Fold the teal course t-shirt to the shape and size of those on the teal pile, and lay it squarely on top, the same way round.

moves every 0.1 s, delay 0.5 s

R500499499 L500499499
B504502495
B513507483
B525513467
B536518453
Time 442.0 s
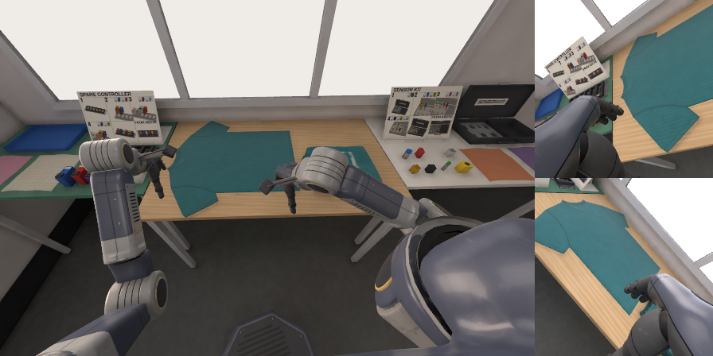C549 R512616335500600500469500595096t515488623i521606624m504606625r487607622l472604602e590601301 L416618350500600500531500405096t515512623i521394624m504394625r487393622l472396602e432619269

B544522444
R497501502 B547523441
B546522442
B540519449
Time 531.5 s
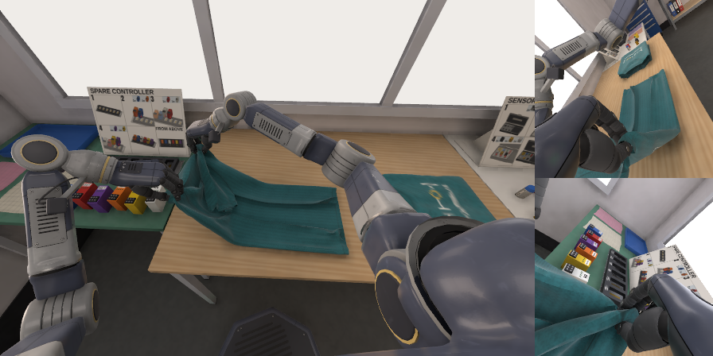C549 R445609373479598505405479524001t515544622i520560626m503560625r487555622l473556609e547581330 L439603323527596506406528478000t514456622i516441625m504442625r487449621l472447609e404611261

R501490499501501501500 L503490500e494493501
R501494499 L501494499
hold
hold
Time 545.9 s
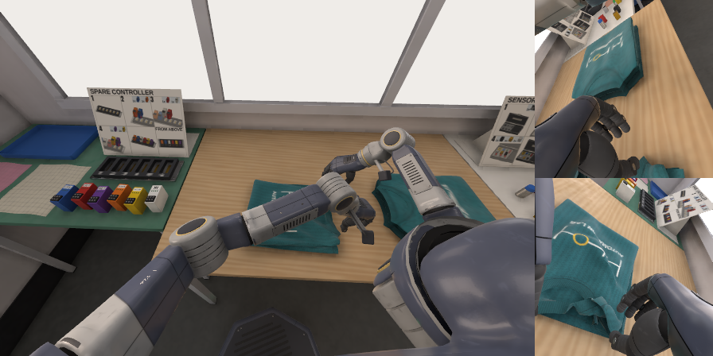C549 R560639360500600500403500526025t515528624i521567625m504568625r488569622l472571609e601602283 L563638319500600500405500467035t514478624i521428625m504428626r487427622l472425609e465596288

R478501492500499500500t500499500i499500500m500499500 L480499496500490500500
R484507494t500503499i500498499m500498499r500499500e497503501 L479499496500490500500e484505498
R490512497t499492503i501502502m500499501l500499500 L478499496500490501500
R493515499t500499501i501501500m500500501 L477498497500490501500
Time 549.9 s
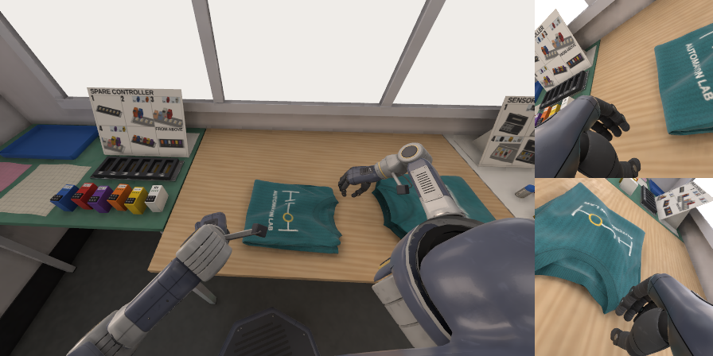C549 R577648359496600502404496527018t514530625i521563626m504563626r488564622l472566609e602604278 L468633308500600500531500405040t515480624i521426625m504426626r487426622l472424609e421627250

hold
R499499499 B500497502
B498488507
B496476515
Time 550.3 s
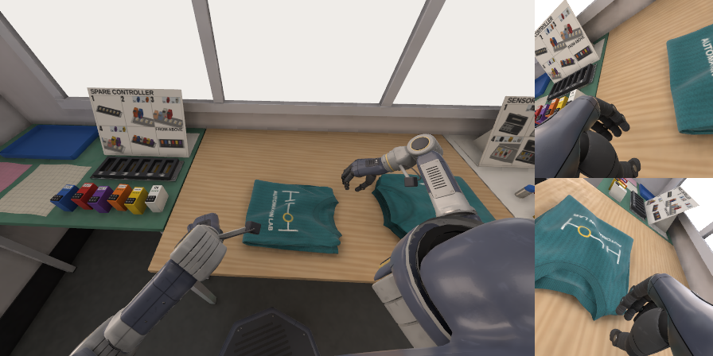C549 R577640359493600502405493530020t515529625i521564626m504564626r488565622l472567609e604601278 L464633307500600500536500407040t515480624i521426625m504426626r487426622l472424609e420627248

B494464523
L505499500 B493455528
B493448532
B493445534
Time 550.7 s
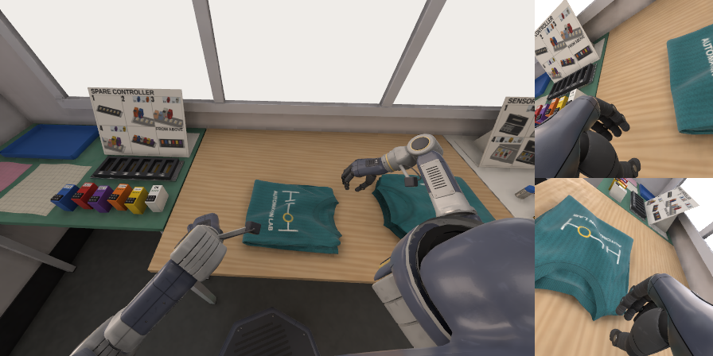C549 R577639359493600502405493531020t515529625i521564626m504564626r488565622l472567609e605601278 L465633308500600500536500407040t515480624i521426625m504426626r487426622l472424609e421627248

B493445535
B493449533
B493454529
B494463523
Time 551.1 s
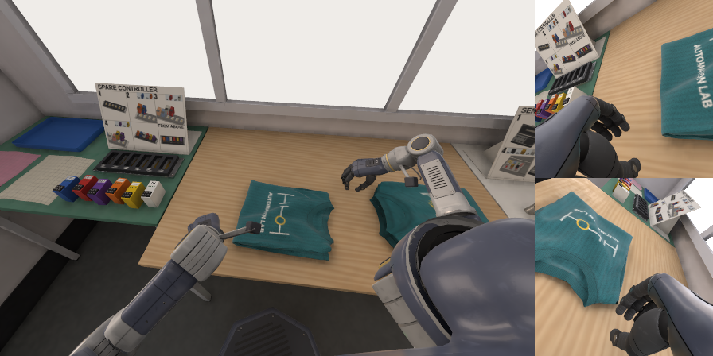C549 R577639359493600502405493531020t515529625i521564626m504564626r488565622l472567609e602601277 L465633308500600500536500407040t515480624i521426625m504426626r487426622l472424609e418627249

B496474517
B498486509
R497498499
hold
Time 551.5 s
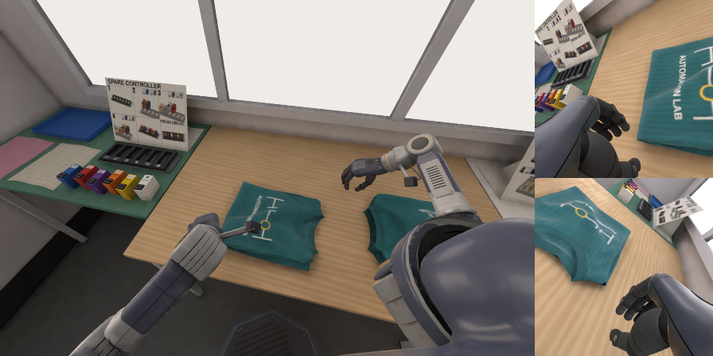C549 R576640359493600502405493530020t515529625i521564626m504564626r488565622l472567609e603601278 L464633308500600500536500407040t515480624i521426625m504426626r487426622l472424609e420627248

hold
hold
L502499499
hold
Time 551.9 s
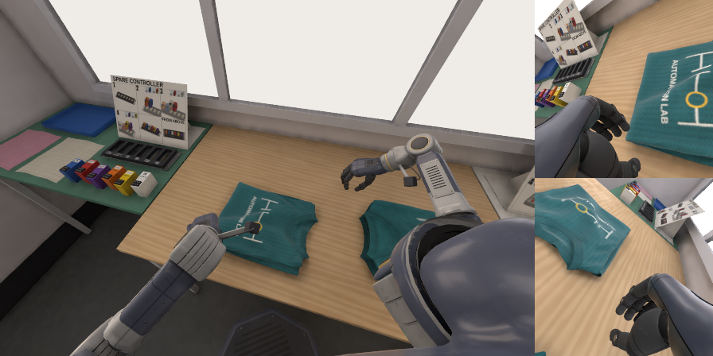C549 R576640359493600502405493530020t515529625i521564626m504564626r488565622l472567609e603601278 L463633308500600500536500407040t515480624i521426625m504426626r487426622l472424609e419627247

hold
hold
R491497501i500501500 L498501500500498500500
R483495503500500499500t500499500m500501500r500501500l500501500 L498502501500496500500
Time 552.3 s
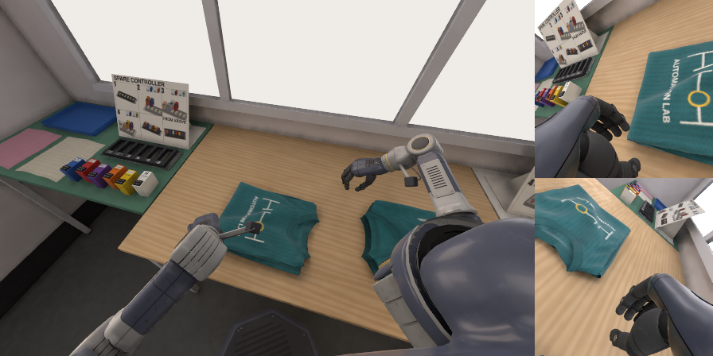C549 R577639359493600502405493530020t515529625i521564626m504564626r488565622l472567609e605601278 L465633308500600500536500407040t515480624i521426625m504426626r487426622l472424609e421627248

R478495504 L498503502500496500500
R475495504500499499500t500498500i500501500m500502500r500502500l500502500 L497503502500495499500
R472495504r500501500 L496503502500494499500
R469496504500499499500i500502500r500501500 L496504502500494500500
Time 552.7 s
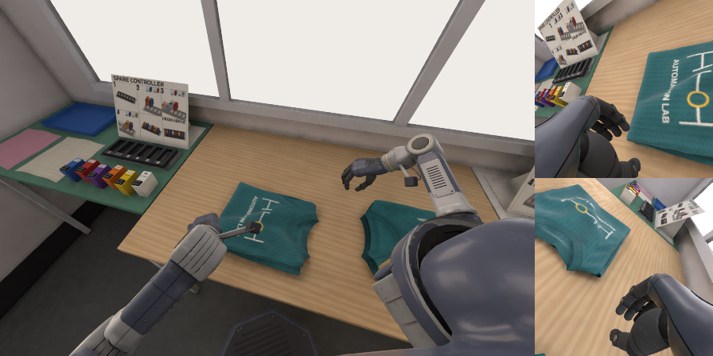C549 R577639359493600502405493531020t515529625i521564626m504564626r488565622l472567609e604601278 L464633308500600500537500407040t515480624i521426625m504426626r487426622l472424609e420627248

R467497504500500499500r500501500e496498512 L496505503500493500500
R465498505500500499500t500499500i500502500m500501500r500502500l500501500 L496505503499493499500
R463498505500499499500 L496505503499493499500
R461498504500499498500t500498500i500501500m500502500l500502500 L496504504500492500500
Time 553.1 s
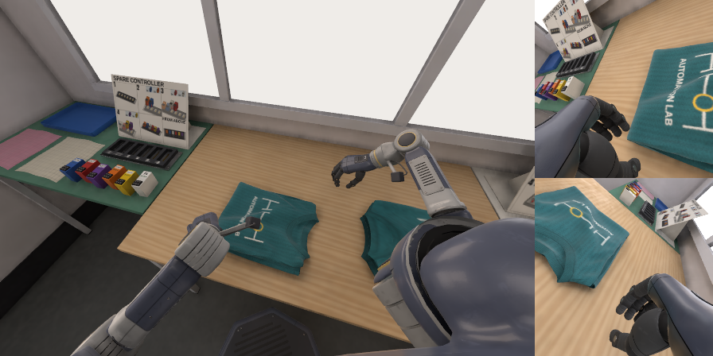C549 R567638361495600501405494530022t515528625i521565626m504566626r488566622l472568609e603602281 L463635309501600499543499410040t515480624i521426625m504426626r487426622l472424609e421627248

R459499504r500501500 L496505504500492500500
R458500505500499499500t500498500i500502500m500502500r500501500l500502500e489498520 L495505504500492499500
R458501504500499498500r500501500e488496522 L495505504500491499500
R457501504t500498500i500502500m500502500r500502500l500502500e485497522 L495505504500491499500
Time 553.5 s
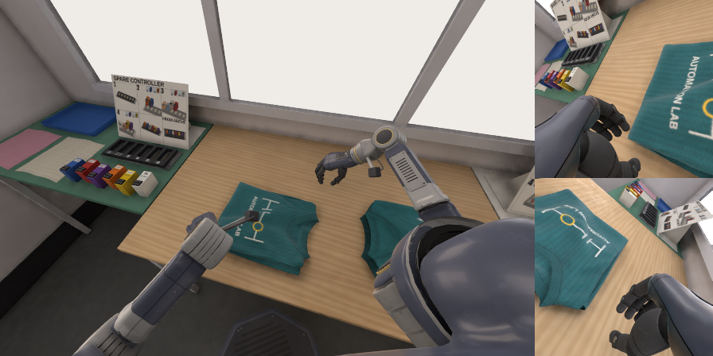C549 R552637364496600501404496529025t515527625i521567626m504567626r488568622l472569609e601601286 L462637311501600498552498415040t515480624i521426625m504426626r487426622l472424609e422628249

R457502504500500499500e482498522 L496506505499491499500
R457503504500499499500t500498500i500501500m500502500r500502500l500502500e480497523 L496506505499491500500
R457504503500499498500i500501500e479496523 L495505504500491500500
R458504503t500498500i500502500r500502500l500502500e477497522 L495505504500492499500
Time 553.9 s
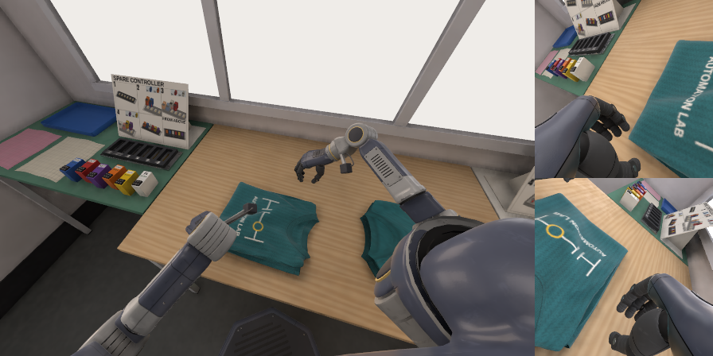C549 R534637367499600500404499528028t515525625i521569626m504569626r488569622l472571609e596601294 L460639313502600498563497422040t515480624i521426625m504426626r487426622l472424609e424627250

R459505502500500499500r500501500e476497520 L496505504500492499500
R460505502500499499500t500498500i500502500m500502500r500502500l500502500 L496505504500492500500
R462506502501499499500r500501500 L496505504500492500500e506501502
R464506501501499499500t500498500r500501500 L496505503500493499500e510503500
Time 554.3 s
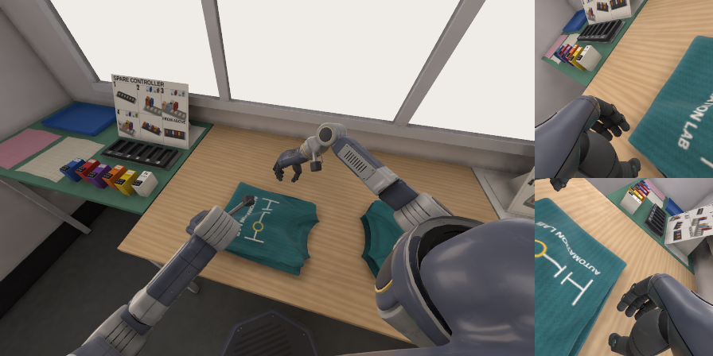C549 R516638369501600499404502527032t515524625i521570626m504571626r488571622l472573609e589600304 L459642315503600497573496432040t515480624i521426625m504426626r487426622l472424609e425627252

R466506501500500499500 L497504502500493499500e511504499
R468507500500500499500i500501500r500501500l501501500 L497503503500494500500e510503499
R470507499500499499500 L497504503500495500500
R473507499t500499500m500501500r500501500l500501500 L497504502500495499500e507501500
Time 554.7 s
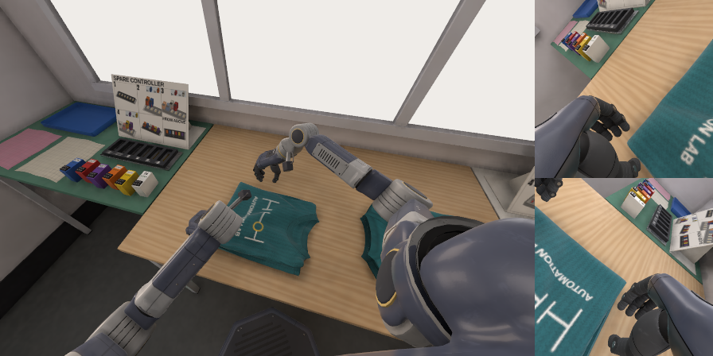C549 R498641370504600499403504526036t515522625i521572626m504572626r488573622l472575609e579598313 L457645318504600497581495441040t515480624i521426625m504426626r487426622l472424609e426627254

R476507500501500499500l500501500 L497503501500495499500e508501500
R480506499 L498502501499496500500
R488503499
hold
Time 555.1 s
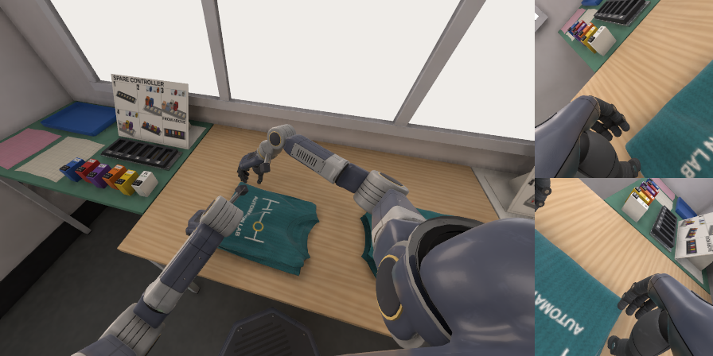C549 R483644371506600498403506525038t515520625i521573626m504573626r487574622l472576609e568597319 L456646320505600497586494450040t515480624i521426625m504426626r487426622l472424609e431628254

hold
hold
L500500499
hold
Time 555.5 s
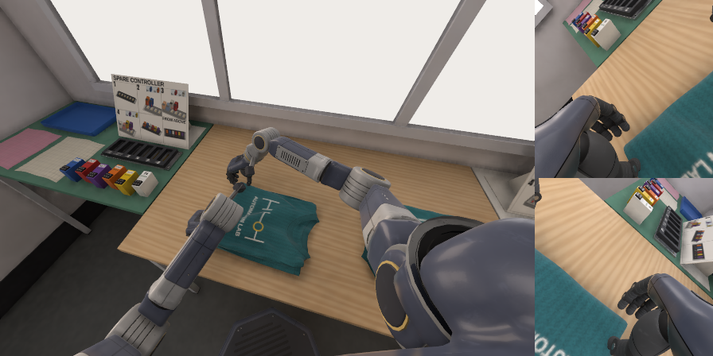C549 R474648371507600499403507525039t514520625i521574626m504574626r487575622l473577609e559596322 L455648321506600497589493456040t515480624i521426625m504426626r487426622l472424609e433628254

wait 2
R500503498 L500503499
R500507498 L500507499
R500509499 L500510499
R500511499 L500511499
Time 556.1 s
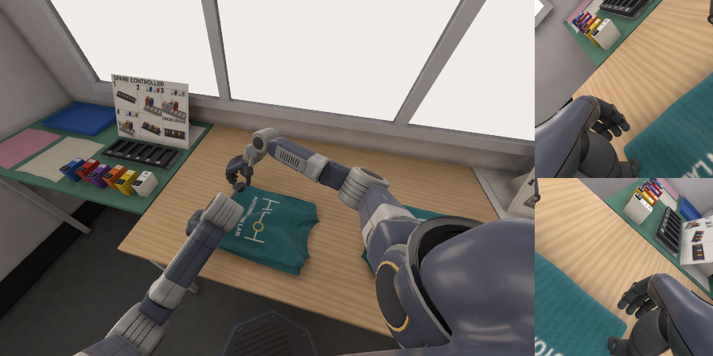C549 R473648371507600499403507525039t514520625i521574626m504574626r487575622l473577609e558596323 L455648321506600497589493456040t515480624i521426625m504426626r487426622l472424609e433628254

R500512499 L500512499
R500513499 L500513499
R500512499 L500513499
R500512499500500500500 L500512499
R500510499 L500510499
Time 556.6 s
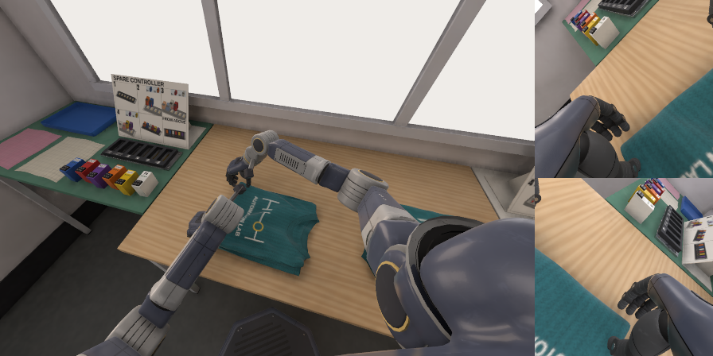C549 R473650371507600499403507525039t514520625i521574626m504574626r487575622l473577609e558597322 L455650321506600497589493456040t515480624i521426625m504426626r487426622l472424609e433629252

R500507499 L500507499
R500504499 L500504499
Rt501499500e500498502 L500503499
hold
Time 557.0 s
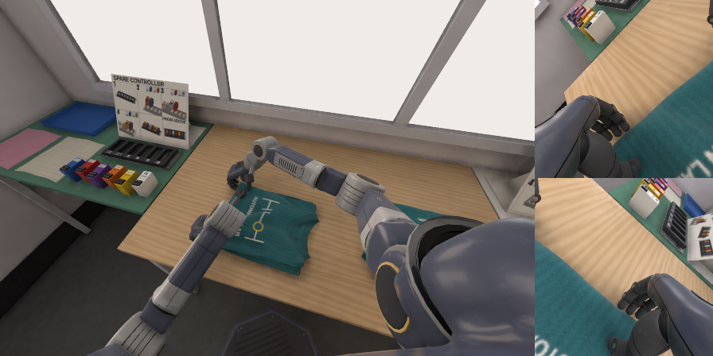C549 R473656371507600499403507525039t514520625i521574626m504574626r487575622l473577609e557600321 L455657321506600497589493456040t515480624i521426625m504426626r487426622l472424609e434630250

hold
Rt501501500i500498499m500499499r500497500l500496500 Lm500501500r500502500l500502500
Rt501507499i500495499m500497499r500493500l500492500 Lt501493499i500504499m500503499r500506500l500506500
Rt502516497i499491498m500495498l500493500 Lt502481496i500510498m500506498
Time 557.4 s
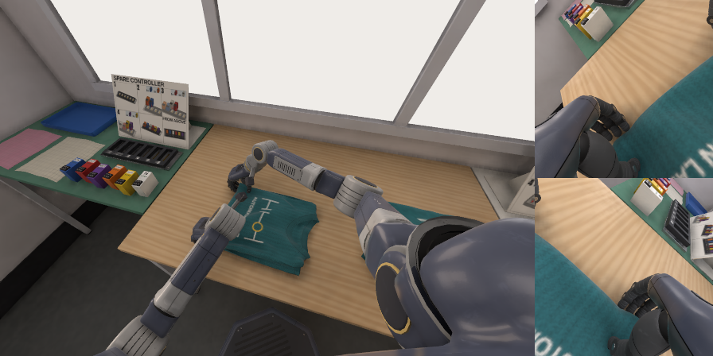C549 R473659372507600499403507525039t514520624i521574626m504574626r487575622l473577609e556601320 L455659321506600497589493456039t515480624i521426625m504426626r487426622l472424609e434631249

Rt503527493i499487497m500493498 Lt503470491i500516496m501508497
Rt504536487i499482495m500490497r500497500l500498500 L499502499501499501500t504464487i499518495m501510497r500502500l501502500
R500501499500500501500t503529488i500484495m501490498r500497500l500497500 Lt503471488i499516496m500509498r500503500l501503500
Rt502518493i500488497m501492499r500495500l500495500 L499502499500500501500t502481492m500508499r500505500l500505500
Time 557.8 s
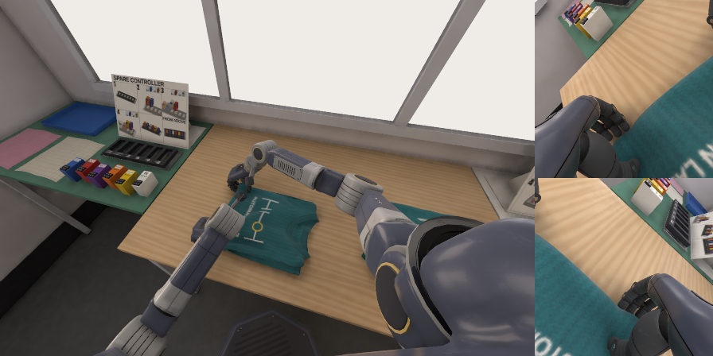C549 R473659372507600499403507525039t514519624i521573625m504573625r487573622l473575609e556600321 L455659321507600497589493456039t515480624i521426625m504426626r487427622l472425609e434630249

R500500498t501514494r500495500l500495500 Lt502483493i500513497m500507499r500505500l500505500
Rt501513495m500494499r500495500l500495500 L500502498i500513496m500507499r500505500l500505500
R500501499t501512495i500488497m500494499r500495500l500496500 Lt502484494m500507499r500504500l500504500
Rt500511496i500489497l500497500 Lt501485494i500513496r500504500l500504500
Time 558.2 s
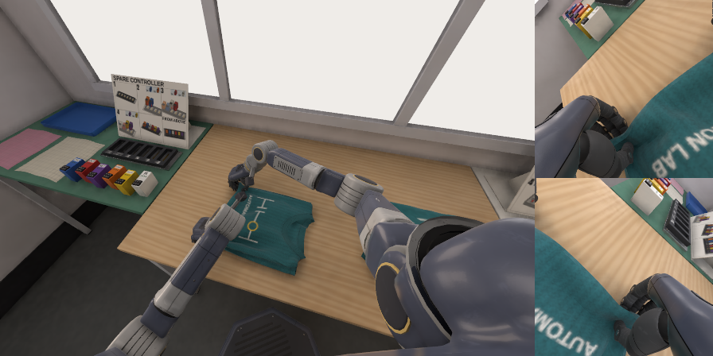C549 R473659372507600499403507525006t517542619i520562623m504565623r487567622l472569609e556600321 L455659321506600498590493456008t517458619i521437623m505435623r487432622l472430609e434631248

Rt501514494i499487496m500493498r500496500l500497500 Lt502482493i500514496m500508498r500504500
Rt501516494 Lt502481492i500515496l500502500
Rt501520491i499485495m500492497 Lt502478489i499517494m501509497l500502500
R501502499t502525487i500482493m500491496r500498499l500499500 Lt502475487i499519493m501510496r501503499l500502500
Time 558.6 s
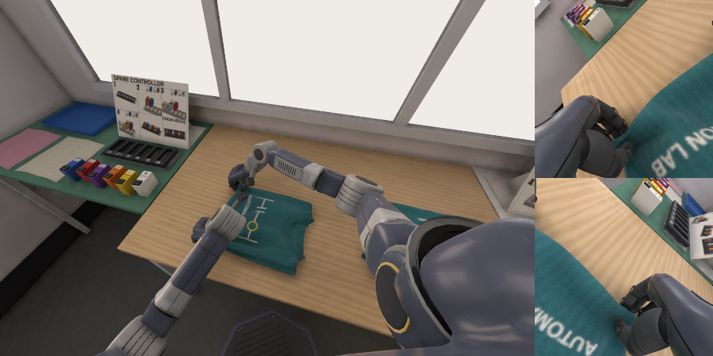C549 R473659372506600499403506525005t517542620i521561624m505563624r487562622l472563609e556600321 L455659321506600498590494456006t517458620i521438624m504437624r487438622l472436609e434631249

R501502499500500501500t502526487i500480493m500490497r500498499l500499500
Rt502526486i499480492m500490496l500498500 Lt502474486i499520492m500511496l500501500
Rt502527486r500497500 L500504498500500501500t502473486r500503499l500501500
Rt502528485i498479491m501489495l500498500
Ll500501500
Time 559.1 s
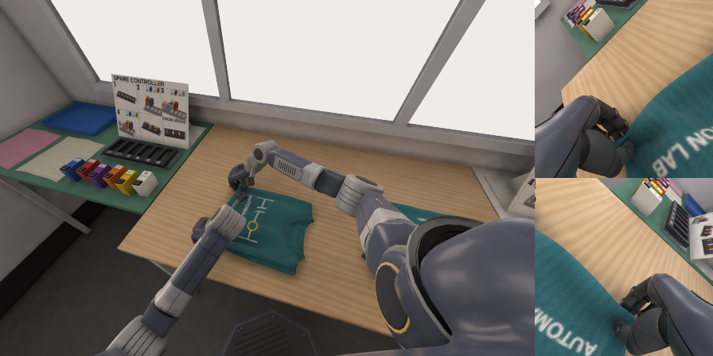C549 R473659372506600499403506525004t517541621i520561625m504561624r487558622l472559609e556600321 L455659321506600498590494456005t517458621i521439625m504439625r487441622l472440609e434631249

Ri499478491r500497499 Li497521492m501511495
Lr500503500
Rl501499500
Rt501529484i494479491m500488495 Ll500501500
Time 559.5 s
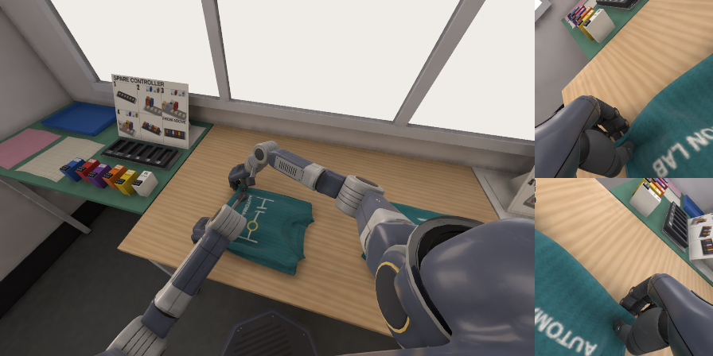C549 R473659372505600499403505525004t517542621i521561625m503560625r487557622l472557609e556601321 L455659321505600499590495456004t518458621i522439625m504439625r488442622l472442609e434631249

L500504498i502521492
Ri495478491 Lt503472486
Rr501498500 Lt503472485
Ri502477491 Li500522491m500512495r500502499
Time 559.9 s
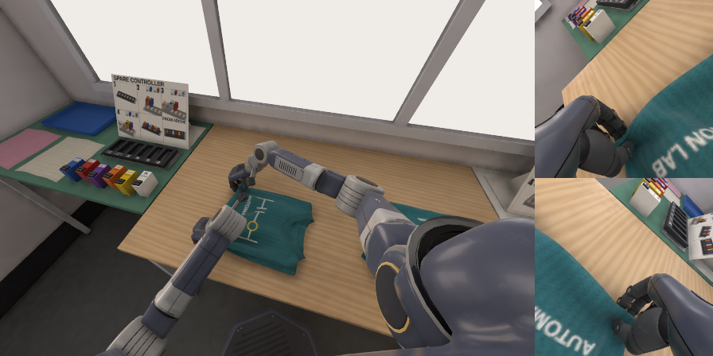C549 R473659372505600499403505525004t519541622i526560625m504560625r487556622l472556609e556601320 L455659321505600499590495456004t517458621i519439625m504440625r487443622l472442609e434631248

Rl500499500 Ll501501500
Rr500498499
Lt502471484r501503499
hold
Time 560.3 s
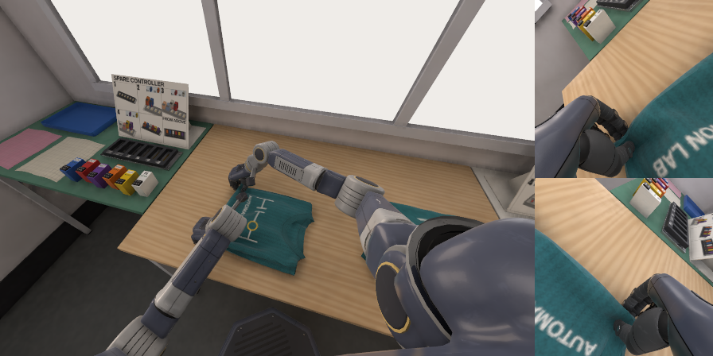C549 R473659372505600499403505524003t516542621i518561625m503559625r487555622l473555609e556601321 L455659322505600499590495456004t517458621i520439625m505440625r487444622l472443609e434631249

R500499500 L500501499
R498496501 L498498500
R497492501501500501500t504530484 L497494500
R496489501i504477491 L496491500500500501500m500512495
R496489500m502490496 L496489500
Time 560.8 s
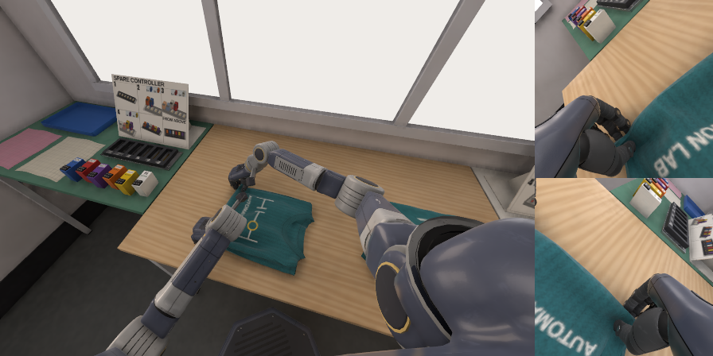C549 R473659372505600499403505524003t516541622i516560625m503558625r487554622l473554609e556601321 L455659322505600499590495456004t519458622i525439625m505440625r487444622l473444609e434631249

R497490500i504476490m502489496r500498500l500499500 L496490500501500501500l500501500
R501494502500502501500 L496495503501502501500t501470484i495522491
R504498504500504501500t503531484 L497498507500504501500
R506500506500506501500i501475490m500489495l500499500 L497499509500505501500
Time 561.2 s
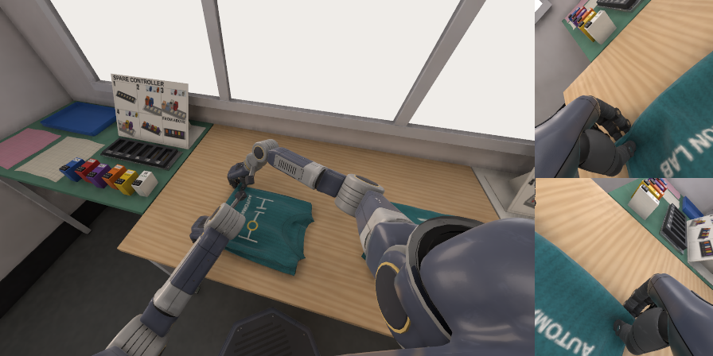C549 R472657372504600499403504524002t516542622i516560625m503557624r487553622l473554609e556600320 L454657321505600498590495456004t519458622i525439625m505440625r488445622l473444609e434630249

R508499507500506501500t502531483 L497500511500506500500i497524491m501512495r500502500
R509499507500507500500i500474489m500488494r500498500 L498500513501507500500i498524490
R510499507501508500500t502532482l500499500 L498499514501507501500t502470484m501513495r500502500l500501500
R511500508501508501500 L497500515501508501500t503469483i502524490
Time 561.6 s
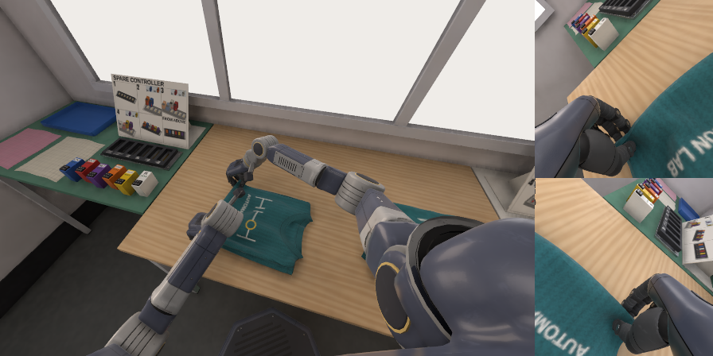C549 R472654373503600499404504526002t518542622i519561626m505557625r487552622l473554609e557599321 L452654323503600499589497454004t519458622i523439626m504441625r488445622l473445609e433630250

R513500509501508501500i498474489 L498499516501509500500t503469483r500501500
R514499509500509500500m501487494e508498498 L499499517501509500500r500501500l500501500
R514499508500510500500e508498499 L499500518501509501500
R514499508501510501500r501498499e508500497 L499500519501509501500
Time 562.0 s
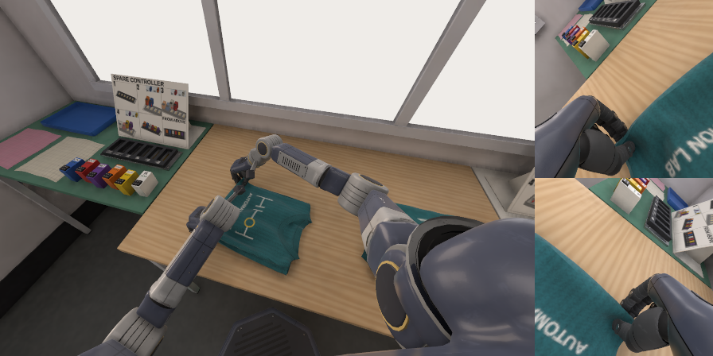C549 R475654376503600499406503534002t518542623i520561627m504557626r487552622l473553609e558600320 L451654328502600499585497447003t518458622i518440626m505441626r488447622l473445609e432629252

R515500508501510501500i500473489l500499500 L500499519501510501500
R516499507501510501500 L501499519501510500500
R516499506501510500500i500473488 L502500518501510500500
R516500506501510500500t503533481 L503499518501510501500
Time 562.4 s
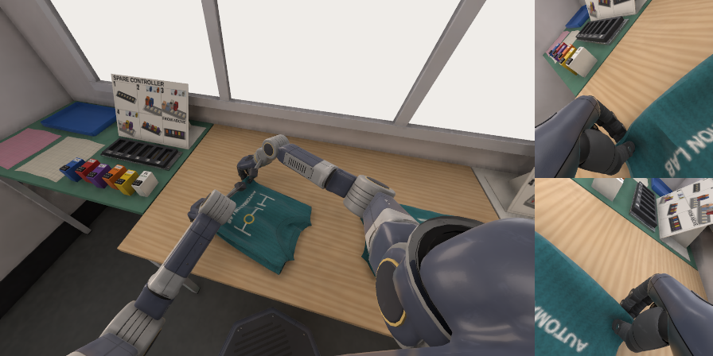C549 R481654380501600499412502548002t518542623i520561627m503557625r487551622l472552609e562600319 L450654336501600500576499435002t517458622i516440626m505442626r488448622l473447609e431627255

R516500505501510501500 L504499518501509501500
R516499504500509501500 L504499517501509500500
R516499503500509500500 L504499516502509500500
R514499502501509500500 L504500515502508500500
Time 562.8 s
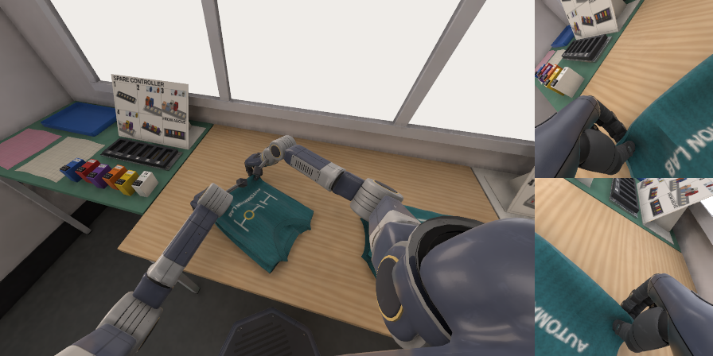C549 R488654384500600500420499561002t517541623i518560627m503556625r488551622l472551609e566601317 L451655345500600500565500424002t518458622i516440626m505442626r488448622l473447609e429625259

R513499502501508500500e507501496 L505499514501508500500
R512499502501507500500e507500497 L505499512501507500500t502469483
R512499502501506500500 L504499510501506500500
R510500500500506500500 L504499509501506500500r500501500
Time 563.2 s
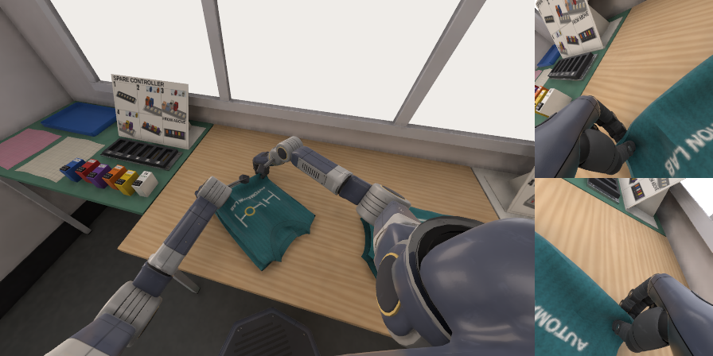C549 R495654387499600501430498571002t518541623i521560627m503557626r488551622l472551609e570603314 L453655353499600501553501416002t518458622i516440626m505442626r488448622l473447609e428622263

R508499499500505500500 L503499508501505500500i504525490m500513494
R505499499m502487494 L502499504
R502499499500501500500
Ll500501500
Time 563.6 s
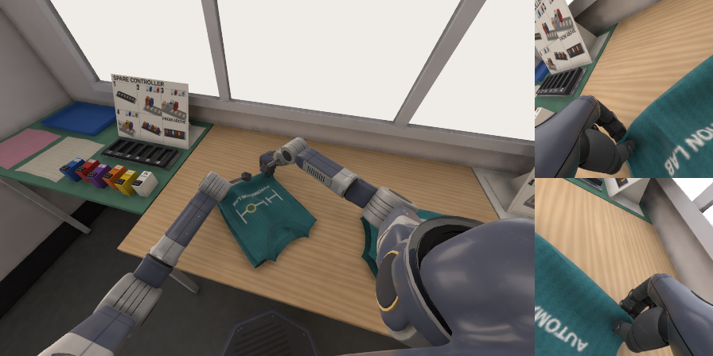C549 R501654388499600503439497579002t518541623i521560627m503557626r488551622l472551609e573604312 L455654360499600503543503410002t519457622i516440626m505442626r488448622l473447609e428620267

Rt503534481r500498500 L499500499t501469482
hold
R503500499501502500500 L501499502500502500500
R507499500501504500500r500498499 L503499506501504500500
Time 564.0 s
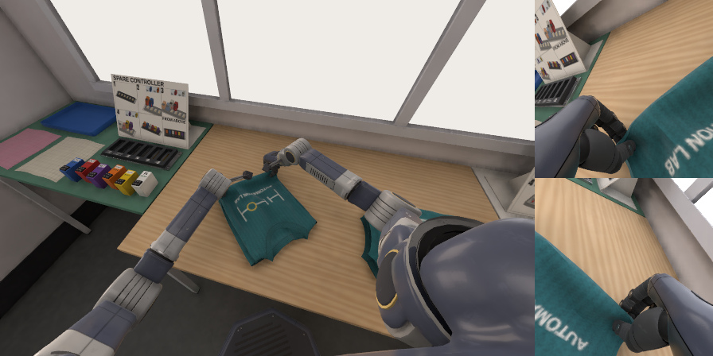C549 R504654388499600503443497582002t517541623i521560627m503557626r488551622l472551609e575605310 L456654363499600503538503408001t519457622i516439626m504443626r488449622l473447609e428618269

R510499500501506501500i498473488 L505499509501506500500
R511499499501507501500 L506499510501507501500
R513499499501507500500 L507499512502507501500
R514499499501508500500l500499500 L508500512502508500500e499491510
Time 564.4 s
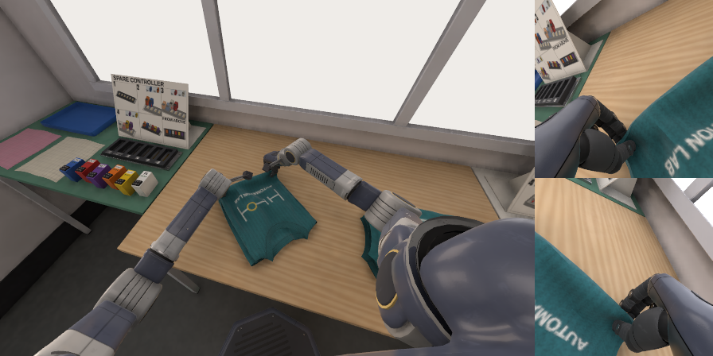C549 R504654388498600503444497583002t517541623i521560627m503557626r487551623l472551609e575605310 L456655363499600503538503408001t519457622i516439626m503443626r488449622l472448609e428618269

R515500498502509501500 L510499513502509500500
R517499497502510501500 L510499514502509500500
R517499496502510500500 L512499514502510500500
R517499496502510500500e505505490 L512499514502510500500
